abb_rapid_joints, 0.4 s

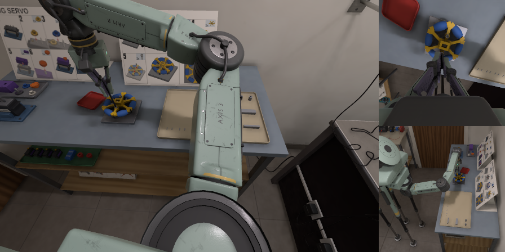R joints 1 106 -77 88 -73 103 -114, 596 378 138, 0 0 -100, 42 -91 0, 4. Torso joints 607. Base. Camera 229 16 489, 60 13 -79, 21 -98 0
MoveAbsJ [0.9,106.4,-77.1,88.2,-73.4,102.8,-113.5], vmax, fine, tool0;
g_MoveTo 3.7;
Set_torso [606.6];
Set_base [0.0,0.0,0.0];

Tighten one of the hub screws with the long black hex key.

MoveAbsJ [2.9,111.9,-82.0,89.4,-68.2,97.6,-59.0], vmax, fine, tool0;
g_MoveTo 0.0;
Set_base [0.0,0.1,0.0];
